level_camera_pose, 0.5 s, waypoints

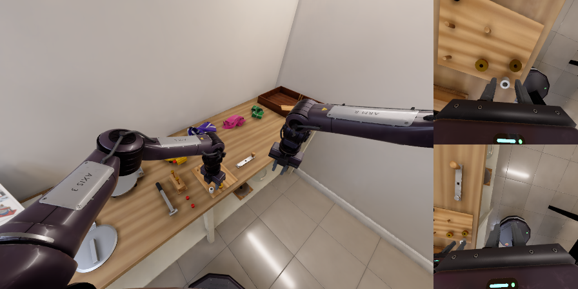R 259 534 383, 0 100 0, 83 0 -56, 24. L -19 678 398, 0 100 0, 80 0 -60, 40. Base. Head 4 45. Camera 734, 0 71 71, 100 0 0
R565633346500600500583500444024 L495670349500600500580500440040 B500500500 E500500

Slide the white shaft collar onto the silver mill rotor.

L493675347500600500579500439040
